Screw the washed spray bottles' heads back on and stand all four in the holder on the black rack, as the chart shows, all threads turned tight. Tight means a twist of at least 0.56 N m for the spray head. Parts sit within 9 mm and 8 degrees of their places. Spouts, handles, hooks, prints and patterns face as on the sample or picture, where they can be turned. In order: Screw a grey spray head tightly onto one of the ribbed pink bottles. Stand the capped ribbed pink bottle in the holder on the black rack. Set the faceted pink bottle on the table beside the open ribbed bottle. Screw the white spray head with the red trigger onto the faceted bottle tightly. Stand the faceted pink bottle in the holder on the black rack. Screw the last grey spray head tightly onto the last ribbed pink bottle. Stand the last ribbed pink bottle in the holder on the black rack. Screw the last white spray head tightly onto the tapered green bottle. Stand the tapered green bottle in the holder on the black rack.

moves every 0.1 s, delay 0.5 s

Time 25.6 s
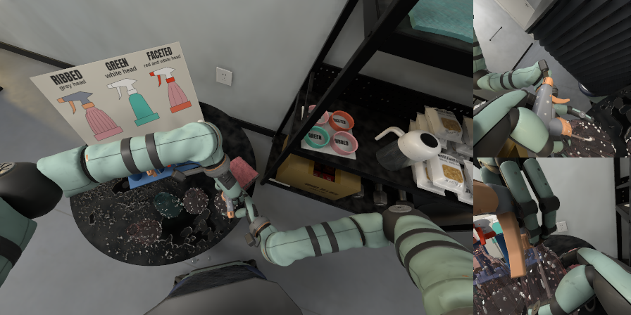C564 R506640275414550509510499599064t515504605i518580606m504582605e605586255 L505620275500600501436500577026t516482605i518443605m504443605e427570265 E488534

R500499500500490499500 L500500500500515500500
hold
R499499498500499500500 L499500499
L499500499500501500500
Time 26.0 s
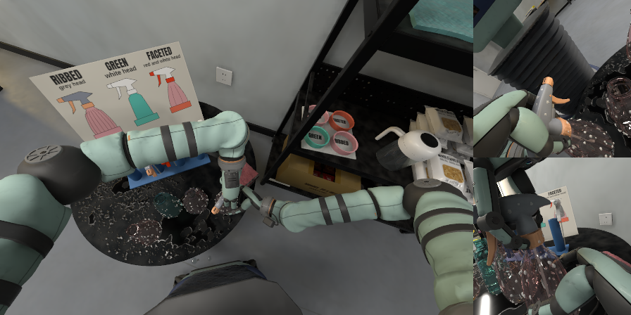C564 R507640275418549470465499594064t514505605i517580606m504583605e607574264 L505620275501600500497500600026t515482605i518443605m504443605e442565269 E488534

hold
Rt498520498i499487501m500491500
Rt499507500i500496501m500497500 L499498499
Rt500499500i500501500m500501500 L499497499
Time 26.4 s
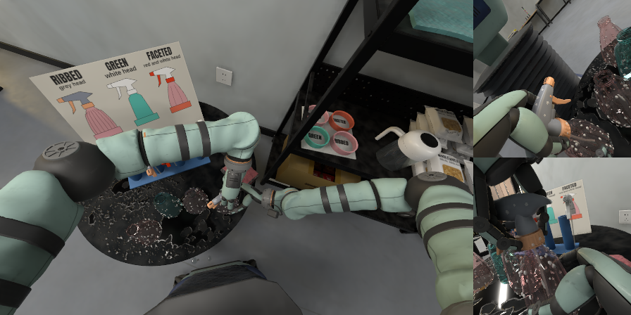C564 R507640276422550462457500590065t514504605i518580606m504583605e607573265 L505620276501600500510500600026t513482604i518443605m504442605e446564269 E488534

Rt500499500i500501500m500501500 L500497499
Rt499499500i500501500m500501500 L500496499
Rt499499500i500501500m500502500
Rt498494500i499504499m500505500 L500496499
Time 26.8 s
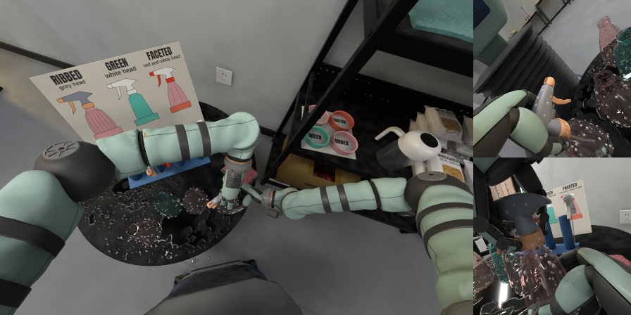C564 R507640276422550462456500590065t514504605i518580606m504583605e607572266 L505620276501600500510500599026t513482604i518443605m504442605e446564269 E488534

Rt497485497i499512495m499512497 L500495499
R498498499500501500500t497482495i499515492m499511495 L499496499500498500500
R499498498500505500500t499490496i500509495m499506497 L499497499500489500500t503473491
R499498497500509500500i500501499m500499500 L500498499500477500500
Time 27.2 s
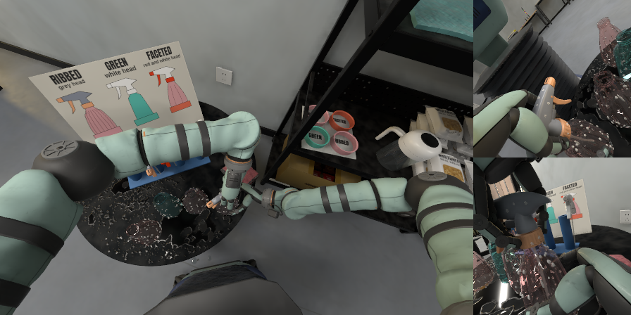C564 R507640275422550462456500590072t516501605i519584606m504586605e607572265 L505619275501600500510500599027t513482604i518443605m504442605e446563269 E488534

R499497497500514500500i500497502 L499499499501462500500
R499498496500518500500t501500500i500496502 L499499499501451500500
R499499496501520500500t501500500 L499499499500447499500
R499499496501521500500t499501501i500499501 L499499499500446499500
